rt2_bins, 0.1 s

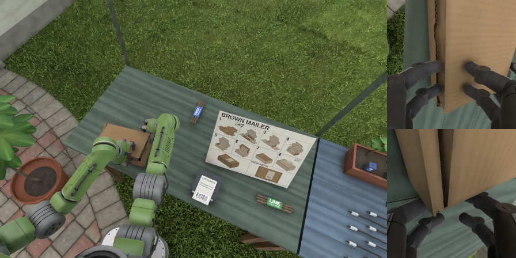R 678 -18 47, 21 53 -82, 1 84 55, 21, tips 18 -19 147, 18 19 146, -18 18 146, -18 -19 147. L 502 20 103, 34 0 -94, 94 -1 34, 29, tips 18 24 146, 18 -21 145, -18 -21 145, -18 26 146. Base. Camera 175 -336 1079, 48 8 -88, 22 -97 3

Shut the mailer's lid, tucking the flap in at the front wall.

0 128 128 128 128 128 128 212 128 128 128 128 128 128 128 128 128 128 128 128 127 128 126 128 141 128 202 128 129 128 128 128 128 128 128 128 128 128 128 128 128 128
